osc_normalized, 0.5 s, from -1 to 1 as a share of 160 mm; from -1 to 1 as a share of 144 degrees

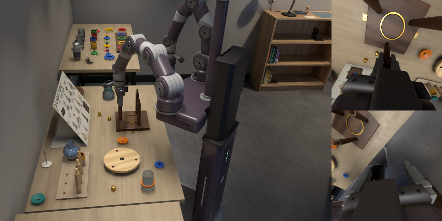R 290 -211 292, 0 0 -100, 5 -100 0, 94. L 490 -5 140, 0 0 -100, -72 70 0, 21. Base. Camera -521 1299 1103, 40 -75 -52, -86 -50 6

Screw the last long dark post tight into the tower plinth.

[0.000, 0.000, 0.000, 0.000, 0.000, 0.000, -1.00, 0.002, -0.002, -0.001, 0.000, 0.000, -0.369, 1.00, 0.000, 0.000, 0.000]
